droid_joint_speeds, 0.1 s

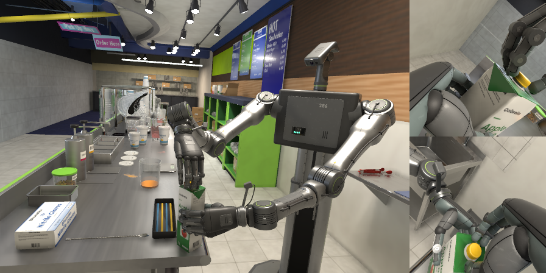R joints 56 22 70 51 -98 -39, 792 -215 242, 0 0 -100, 51 86 -1, 35, tips 17 30 148, 25 82 149, 5 82 149, -15 83 145, -33 85 130. L joints 52 -10 36 79 -40 -3, 794 -209 138, -15 -96 -24, -99 16 0, 61, tips 18 -17 148, 24 -95 149, 5 -96 149, -15 -96 144, -33 -106 130. Torso joints 865. Camera 1430 272 559, -80 -56 -19, -58 81 6

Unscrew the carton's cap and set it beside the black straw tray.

[-0.22, -0.24, 0.69, -1.19, -0.03, 1.54, 0.70, 0.000, 0.000, 0.000, 0.000, 0.000, 0.000, 0.000, 0.000, 0.000, 0.000, 0.000, 0.000, 0.000, 0.000, 0.000, 0.00, 0.00, 0.00, 0.00, 0.00, 0.00, 0.59, -0.012, -0.006, -0.009, 0.000, 0.000, 0.000, 0.000, 0.000, 0.000, 0.000, 0.000, 0.000, 0.000, 0.000, 0.000, 0.000]
